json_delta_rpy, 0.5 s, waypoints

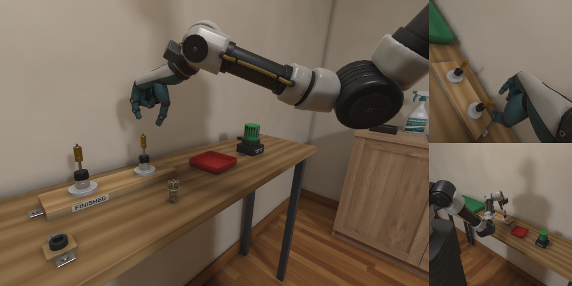R 549 -443 976, 18 -14 -97, 96 -20 21, 25, tips 15 19 124, 15 74 125, 6 43 74, -10 41 65, -21 39 59. Base. Camera 358 55 1068, 5 -96 -28, -100 -6 4

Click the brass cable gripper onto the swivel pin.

{"arm": {"position": {"x": -45.6, "y": 34.8, "z": 4.4}, "rotation": {"roll": -12.4, "pitch": -15.8, "yaw": 1.8}, "thumb": {"thumb_x": -0.1, "thumb_y": 0.1, "thumb_z": 0.0}, "index": {"index_x": -0.1, "index_y": -0.2, "index_z": -0.1}, "middle": {"middle_x": 0.0, "middle_y": 0.2, "middle_z": 0.2}, "ring": {"ring_x": 0.0, "ring_y": -0.1, "ring_z": 0.7}, "little": {"little_x": 0.4, "little_y": 0.1, "little_z": -0.4}}}
